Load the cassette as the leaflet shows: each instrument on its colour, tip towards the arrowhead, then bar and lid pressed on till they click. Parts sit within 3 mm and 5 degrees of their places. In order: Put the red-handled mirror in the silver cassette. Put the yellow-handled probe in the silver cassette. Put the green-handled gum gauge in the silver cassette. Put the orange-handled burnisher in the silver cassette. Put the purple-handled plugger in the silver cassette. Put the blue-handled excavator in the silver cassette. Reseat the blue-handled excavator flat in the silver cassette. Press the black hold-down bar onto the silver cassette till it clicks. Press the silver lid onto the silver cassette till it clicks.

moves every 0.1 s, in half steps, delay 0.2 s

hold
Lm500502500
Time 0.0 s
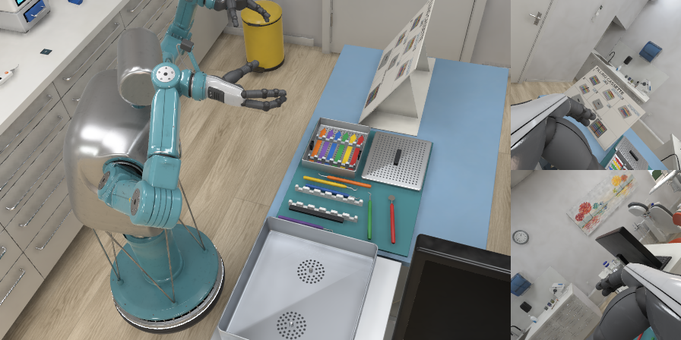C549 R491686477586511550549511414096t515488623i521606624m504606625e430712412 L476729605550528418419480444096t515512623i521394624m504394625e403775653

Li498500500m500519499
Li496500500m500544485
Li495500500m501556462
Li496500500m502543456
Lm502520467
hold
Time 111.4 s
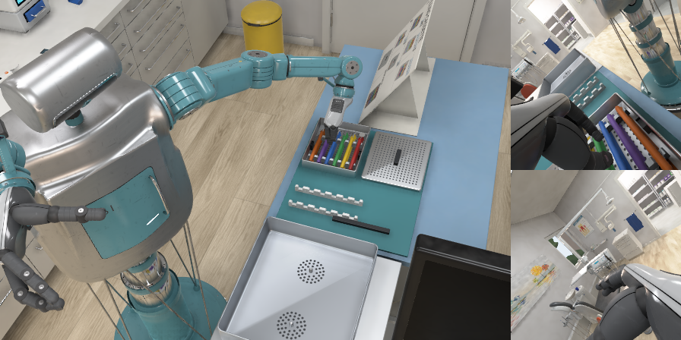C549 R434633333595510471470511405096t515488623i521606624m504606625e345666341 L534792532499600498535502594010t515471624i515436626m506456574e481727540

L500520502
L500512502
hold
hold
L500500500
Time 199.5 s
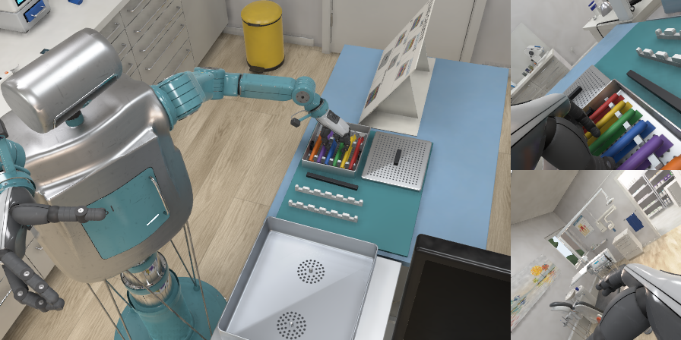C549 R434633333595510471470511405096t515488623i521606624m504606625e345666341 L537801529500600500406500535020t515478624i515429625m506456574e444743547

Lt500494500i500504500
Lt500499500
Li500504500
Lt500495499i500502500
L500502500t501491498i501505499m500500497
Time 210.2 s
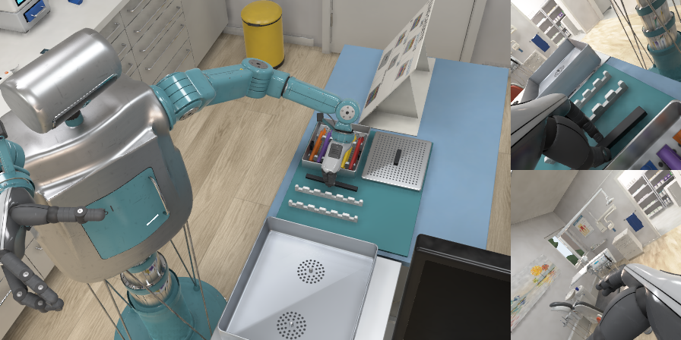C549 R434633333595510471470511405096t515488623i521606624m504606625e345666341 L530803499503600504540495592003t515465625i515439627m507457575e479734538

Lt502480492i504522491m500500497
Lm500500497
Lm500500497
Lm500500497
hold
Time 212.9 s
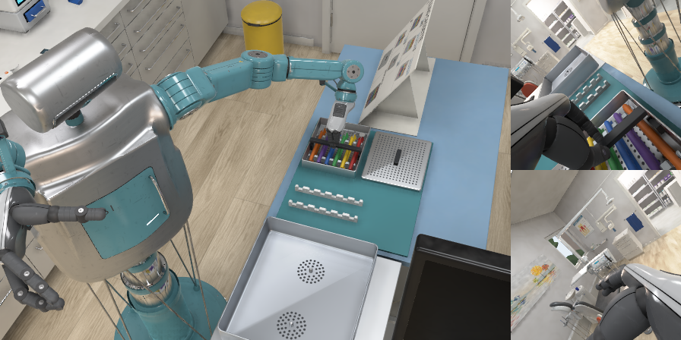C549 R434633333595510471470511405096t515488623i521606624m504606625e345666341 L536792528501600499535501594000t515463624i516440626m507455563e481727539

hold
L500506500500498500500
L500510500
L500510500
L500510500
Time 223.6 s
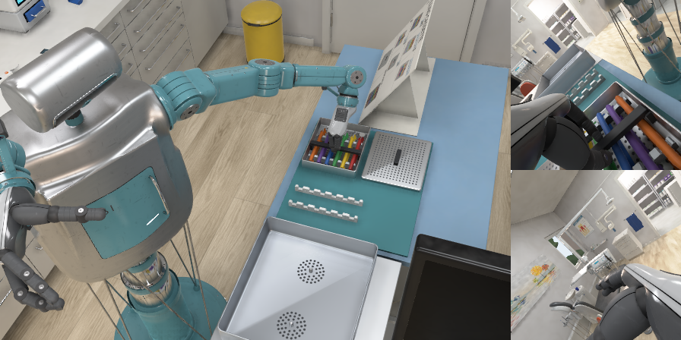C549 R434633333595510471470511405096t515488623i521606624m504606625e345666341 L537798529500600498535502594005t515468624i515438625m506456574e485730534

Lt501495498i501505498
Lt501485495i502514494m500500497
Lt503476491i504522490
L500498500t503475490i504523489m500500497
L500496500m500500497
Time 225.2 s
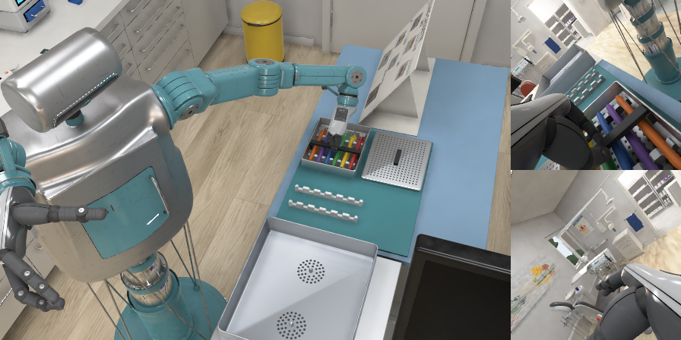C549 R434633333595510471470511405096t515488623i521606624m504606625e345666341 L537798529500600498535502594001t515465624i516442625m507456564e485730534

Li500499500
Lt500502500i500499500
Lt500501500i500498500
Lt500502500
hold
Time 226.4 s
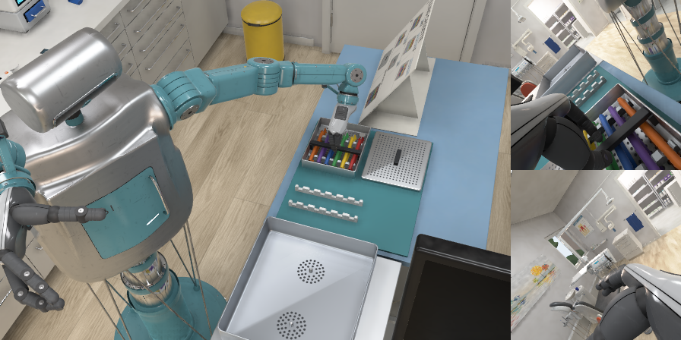C549 R434633333595510471470511405096t515488623i521606624m504606625e345666341 L537796529500600498535502594007t515469624i515437626m507457570e485730535

L500492502500456500500m499500502e456506534
L502492506500444500500
L502488506500438500500
L502488506500434500500m500500501
L500488506500434500500
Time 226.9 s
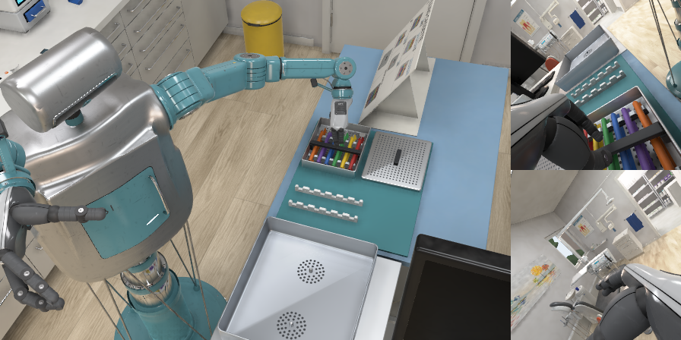C549 R434633333595510471470511405096t515488623i521606624m504606625e345666341 L537792530500600499501501600008t515469624i515437626m506457574e475730542

L500488504500432500500
L502488504498432500500e433508521
L502488504498434498500e439506517
L500490504498438500500e446520505
L500492504498442500500e454524498
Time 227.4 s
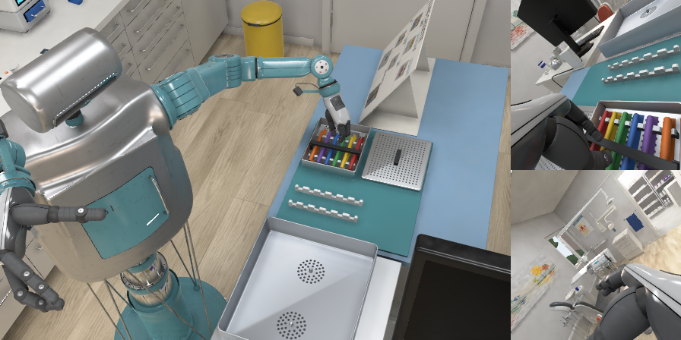C549 R434633333595510471470511405096t515488623i521606624m504606625e345666341 L538789531501600499442501582008t515469624i515437626m506457574e457734549

L502492502500450498500e464516498
L502492502500458498500e474506501
L500494502498466500500
L500498502498472500500
L502498502500480500500
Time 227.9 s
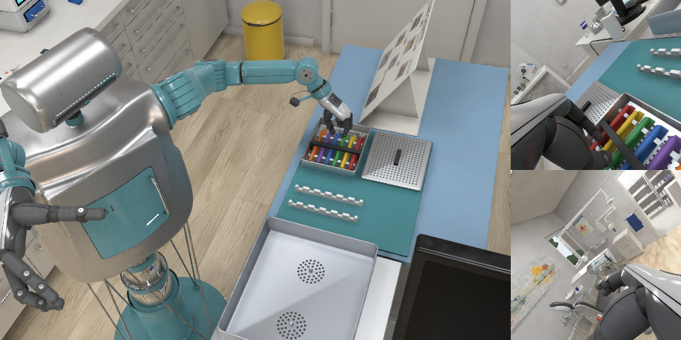C549 R434633333595510471470511405096t515488623i521606624m504606625e345666341 L538787532502600499411502546008t515469624i515437626m506457574e446738550

L500500500500490500500
hold
L500500500
hold
L506498498504500494500
L516494493511500479500
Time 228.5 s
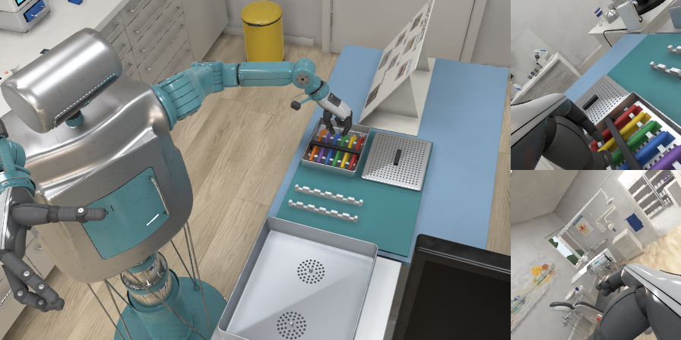C549 R434633333595510471470511405096t515488623i521606624m504606625e345666341 L538786532502600499406503535008t515469624i515437626m506457574e444739550

L527494487514500469500
L537494482514500467500
L555496477511500471500
L577498472507500478500
L592500467501500484500
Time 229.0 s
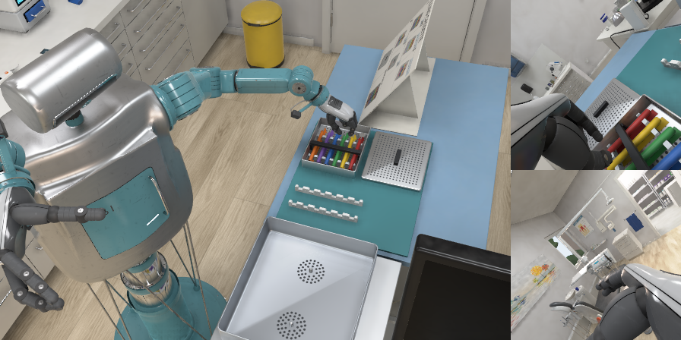C549 R434633333595510471470511405096t515488623i521606624m504606625e345666341 L544785530521597508408517536008t515469624i515437626m506457574e442743547

L598504467500500490500
L595508469496500500500
L587512472493500512500
L573514478491500522500
L555514485490500531500
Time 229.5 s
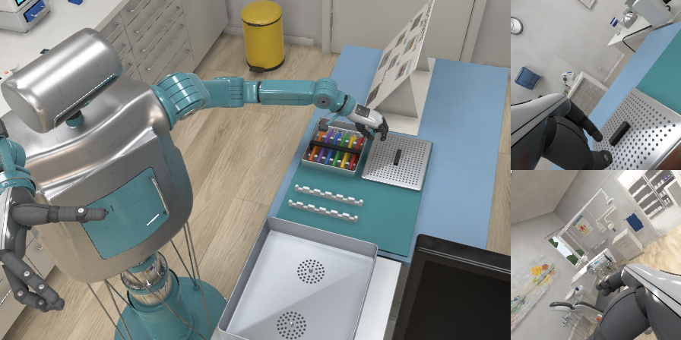C549 R434633333595510471470511405096t515488623i521606624m504606625e345666341 L568786522532594509411527536008t515469624i515437626m506457574e461746540

L540516490490500533500
L530522493491500530500
L520518497493500522500
L510508500497500510500
hold
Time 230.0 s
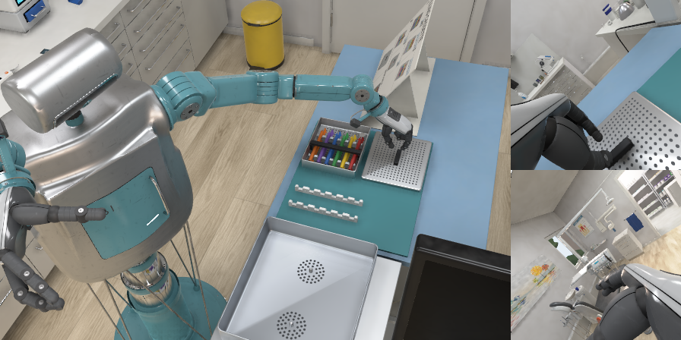C549 R434633333595510471470511405096t515488623i521606624m504606625e345666341 L581791518506600501407506535008t515469624i515437626m506457574e486736530

hold
hold
L500516500
L502532500
L502536500
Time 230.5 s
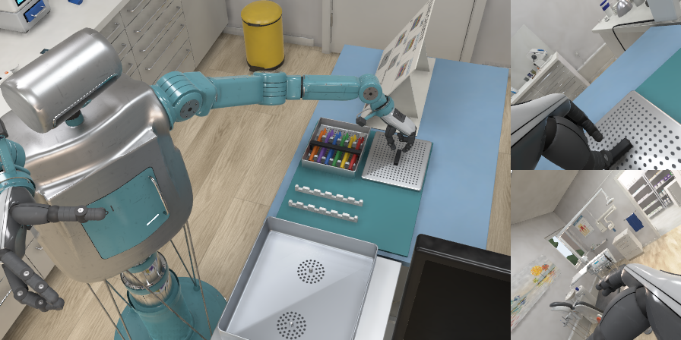C549 R434633333595510471470511405096t515488623i521606624m504606625e345666341 L582792517502600499406502535008t515469624i515437626m506457574e489734527

L500530500
L498522500
L500516500
hold
hold
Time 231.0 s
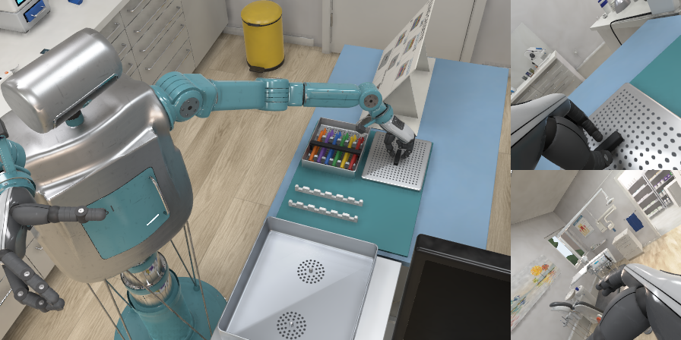C549 R434633333595510471470511405096t515488623i521606624m504606625e345666341 L582800517502600499406502535008t515469624i515437626m506457574e490737523

hold
Lt500496500i500506500
hold
Li501506500
L500500500t500501500
Lt501490497i502512496m500500498
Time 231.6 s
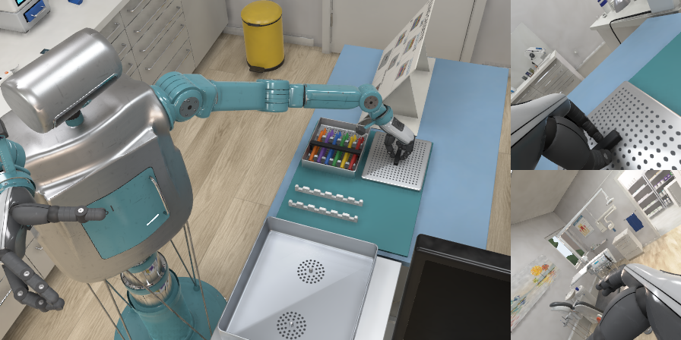C549 R434633333595510471470511405096t515488623i521606624m504606625e345666341 L583801517502600499406502535004t515467624i515440626m506457574e491737523

Lt502480493i503521491m500500497
Lt503472488i505528486m500500497
Lm500500497
L500498500t503472488m500500497
L500494500m500500497
L500484500m500500497
L500472500
L500456500m500500497
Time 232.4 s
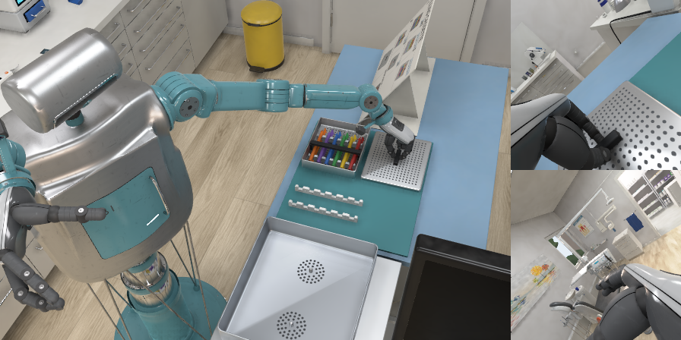C549 R434633333595510471470511405096t515488623i521606624m504606625e345666341 L583800518502600499406502535001t515466624i516443625m506456569e491737523

L500440500
L500444500t505473489m500500497
L500470500
L500492500m500499497
hold
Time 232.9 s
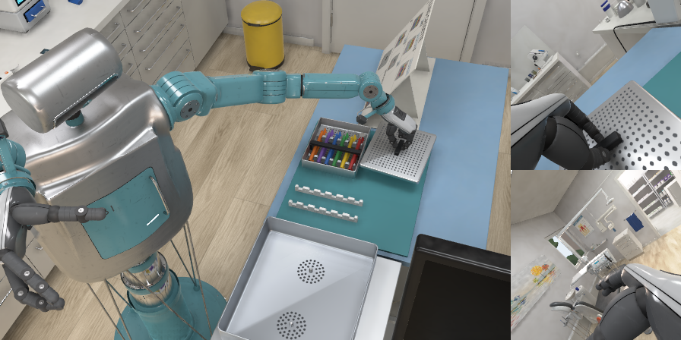C549 R434633333595510471470511405096t515488623i521606624m504606625e345666341 L583789517502600499406502535001t514465624i517443625m506456566e489733528

hold
L464500510e463520526
L427500522500498500500e422538550
L404500535500494498500e401542557
L400498537500494498500e396532551
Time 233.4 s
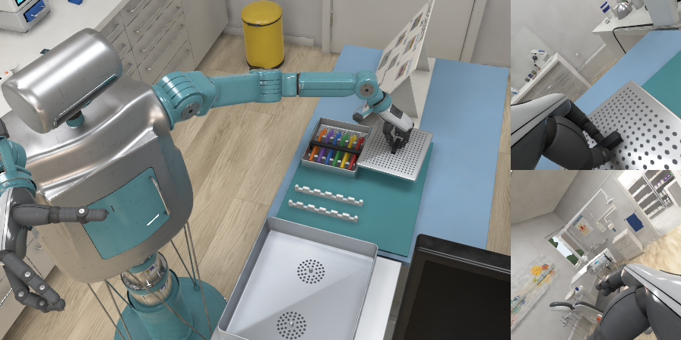C549 R434633332595511471470511405096t515488623i521606624m504606625e345666341 L578788519502600499406502535001t514465624i517443625m506455563e486735531

L398500535500494500500
L400500533498494500500
L407498531
L419500526500498500500
L435500521500496500500t506473488
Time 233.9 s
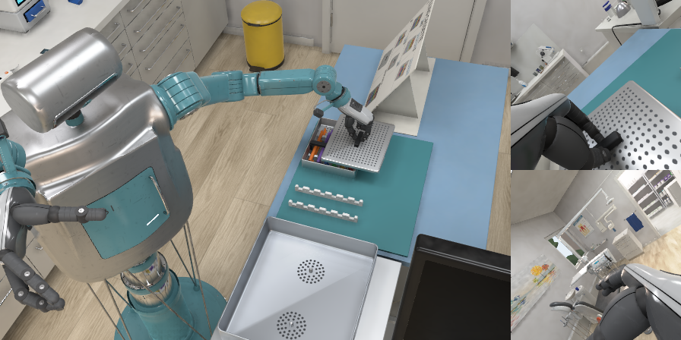C549 R434633333595510471470511405096t515488623i521606624m504606625e345666341 L551788528504600499405504530001t515465624i517443625m506455563e458743543

L451500516
L472500507
L490500502
hold
hold
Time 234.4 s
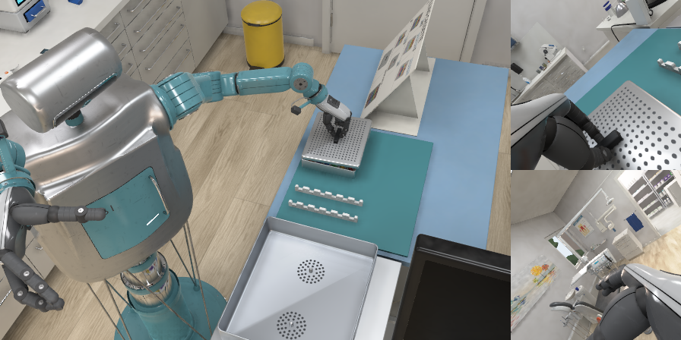C549 R434633333595510471470511405096t515488623i521606624m504606625e345666341 L538788532504600499404504528001t516465624i517443626m506455563e442745546

L504508494504506502500
L503514490508512504500
L504514494508510502500
L502512498
L500506502
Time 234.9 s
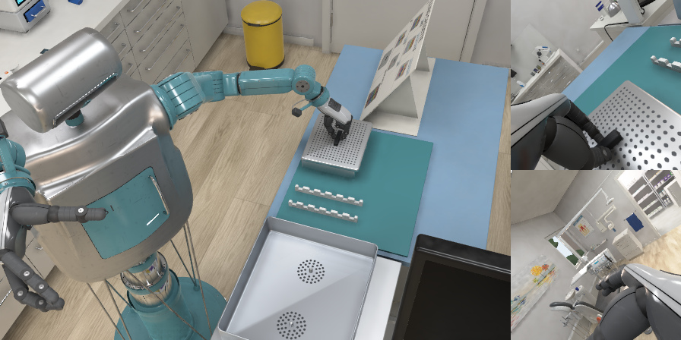C549 R434633333595510471470511405096t515488623i521606624m504606625e345666341 L539790531503600503406502533001t516465624i517443626m506455563e444745546

L496500506
L496500508
L496500506
L498500504498500500500
L498502504
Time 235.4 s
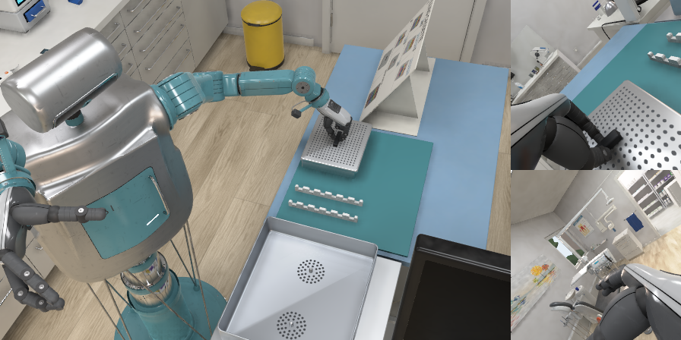C549 R434633333595510471470511405096t515488623i521606624m504606625e345666341 L538792532503600503406502534001t516465624i517443626m506455563e444745546

L498504504496500498500
L498506502494498498500
L500506500496498498500
L500504500498500498500
L500502500
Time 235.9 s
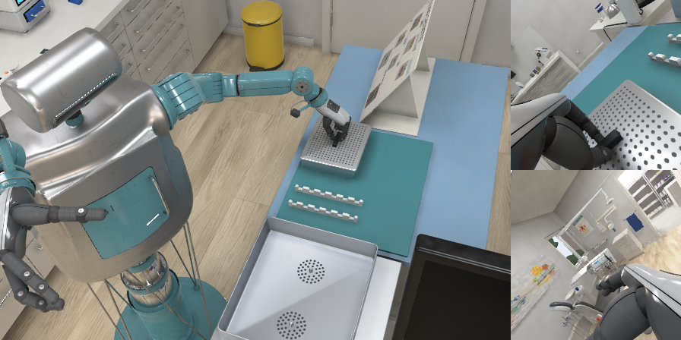C549 R434633333595510471470511405096t515488623i521606624m504606625e345666341 L538793533504600500406504533001t516465624i517443626m506455563e443745545

hold
hold
L500508500
L500516500
L500524500
L500530500
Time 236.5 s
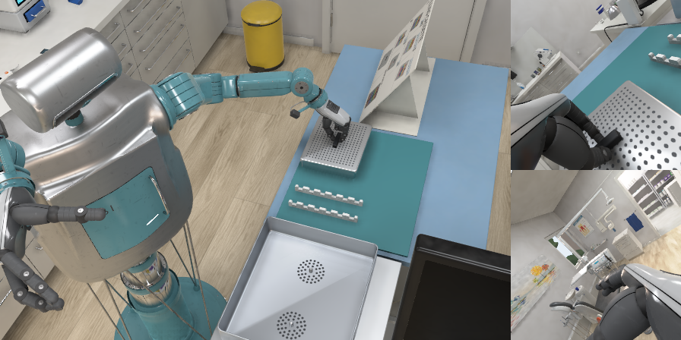C549 R434633333595510471470511405096t515488623i521606624m504606625e345666341 L538794533505600499406505533001t516465624i517443625m506455563e442746545

L500532500t503473489i505527486
hold
L498532502
L498530502
L498520502
L500510502
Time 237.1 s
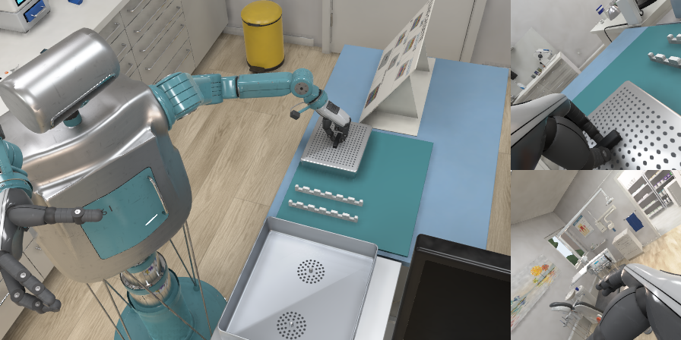C549 R433633332595510471470511405096t515488623i521606624m504606625e345666341 L538794532505600499406505533001t515465623i516443625m506455563e443746545

L500500502
L498494502
L498494502
L500494500
hold
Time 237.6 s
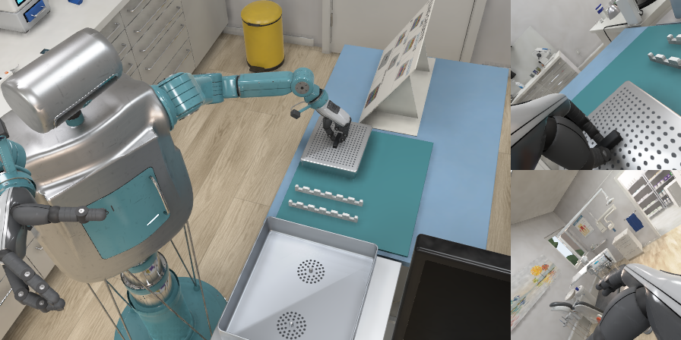C549 R434633333595511471470511405096t515488623i521606624m504606625e345666341 L538794532504600499406504533001t515465624i516443625m506455563e443746545

hold
L500498500
L500500500t502479492i504521491
L500502500t500493498i501507498
Lt500501500i500499500
Lt500501500i500499500
Lt500502500i500498500
Lt500502500i499498500
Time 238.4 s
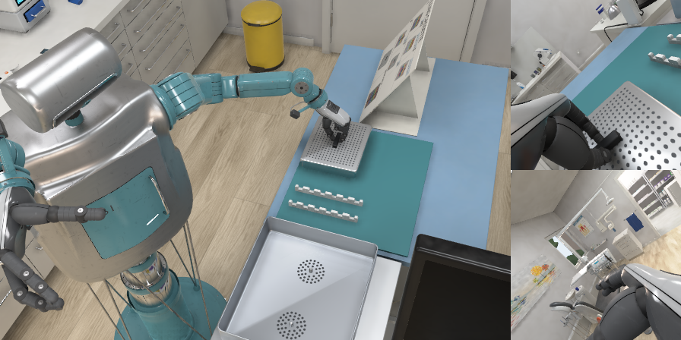C549 R434633333595510471470511405096t515488623i521606624m504606625e345666341 L538794533505600499406505533003t515467624i516442626m506455563e442746545

Lt500504500i499495500m500500502
hold
Lt501504500m500501507
L500500500m500501504
L500498500t500505501i500497500m500501507
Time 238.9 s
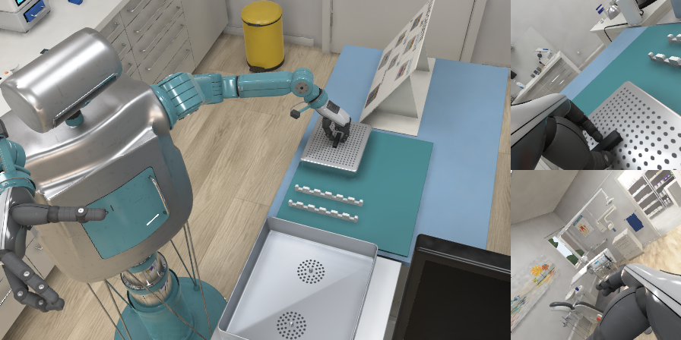C549 R434633333595510471470511405096t515488623i521606624m504606625e345666341 L538794533505600499406504533009t515470624i515437626m506455565e443746545

L500486500t500508501i500495500m500500505
L498468500t500503500i500497499m500500505
L492440496t500505500i500493500
L484418493t500509500i500489500
L467414486503500490500t500514500i500484500
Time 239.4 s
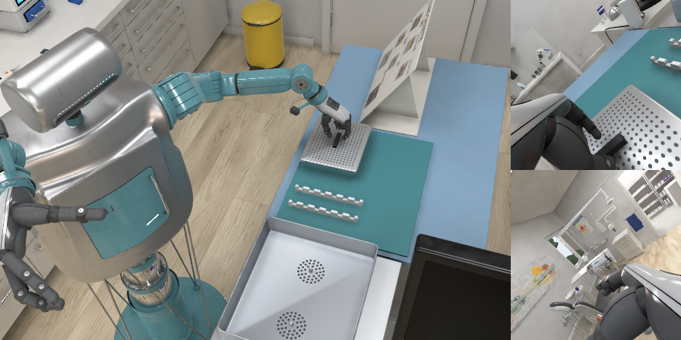C549 R434633333595510471470511405096t515488623i521606624m504606625e345666341 L538789533504600499406504533018t515477625i515432625m506457573e442745546

L451422476509500480500
L440428471513500473500e423518486
L436430469513500473500e422532470
L436432469513500471500e422528466
L441438473513500473500
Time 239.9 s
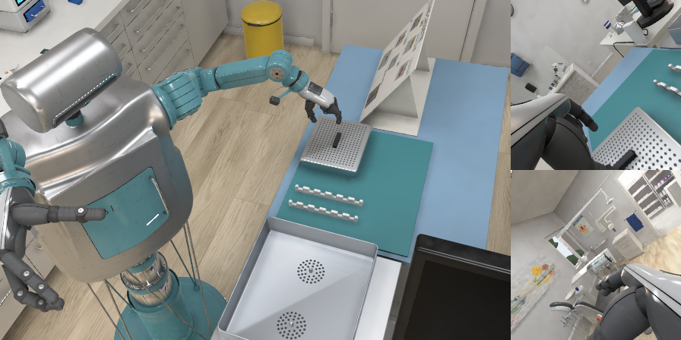C549 R434633333595510471470511405096t515488623i521606624m504606625e345666341 L527767527520598507407517534039t515490624i515416625m506457574e430743547

L461464482509500484500
L488488493
hold
hold
hold
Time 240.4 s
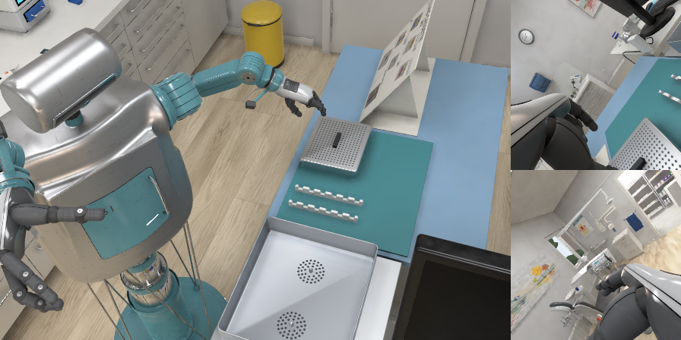C549 R434633333595510471470511405096t515488623i521606624m504606625e345666341 L517756523535593514411528535040t515491624i515416625m506457574e416747541

L498500500
hold
hold
hold
hold
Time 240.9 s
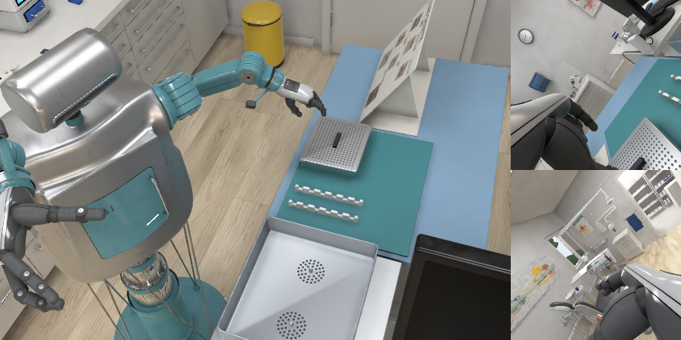C549 R434633333595510471470511405096t515488623i521606624m504606625e345666341 L517756523535593514411528536040t515491624i515416625m506457574e416747541

hold
hold
hold
hold
hold
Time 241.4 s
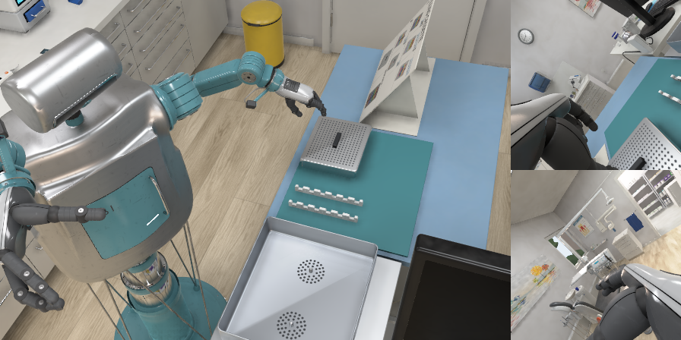C549 R434633333595510471470511405096t515488623i521606624m504606625e345666341 L517756523535593514411528536040t515491624i515416625m506457574e416747541

done
